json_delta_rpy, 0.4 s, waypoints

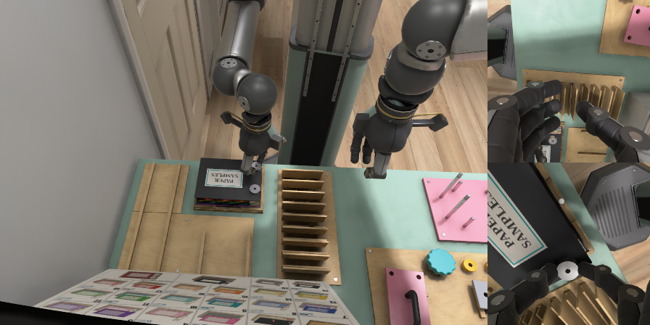R 306 -113 66, 0 0 -100, -96 28 0, 20, tips 0 -20 145, 23 93 137, 0 17 146, -23 95 135. L 353 119 217, 1 0 -100, 98 20 1, 15, tips 0 17 145, 23 -16 147, 0 -15 147, -23 -16 147. Base. Camera 793 0 783, -55 -17 -82, -26 96 -2

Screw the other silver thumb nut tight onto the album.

{"right": {"position": {"x": 0.5, "y": 1.2, "z": 0.4}, "rotation": {"roll": 0.1, "pitch": 0.0, "yaw": -51.3}, "grip": 0.04, "thumb": {"thumb_x": 0.0, "thumb_y": 8.2, "thumb_z": -2.5}, "index": {"index_x": 0.0, "index_y": -7.5, "index_z": 4.8}, "middle": {"middle_x": 0.0, "middle_y": -13.5, "middle_z": -5.0}, "ring": {"ring_x": 0.0, "ring_y": -11.1, "ring_z": 7.0}}, "left": {"position": {"x": -0.3, "y": 0.1, "z": -0.1}, "thumb": {"thumb_x": 0.0, "thumb_y": 0.4, "thumb_z": 0.0}, "index": {"index_x": 0.0, "index_y": -0.8, "index_z": -0.7}, "middle": {"middle_x": 0.0, "middle_y": -0.5, "middle_z": -0.1}, "ring": {"ring_x": 0.0, "ring_y": -0.1, "ring_z": 0.0}}, "base": {"forward": 0.3, "left": -0.1, "turn_left": 0.0}}
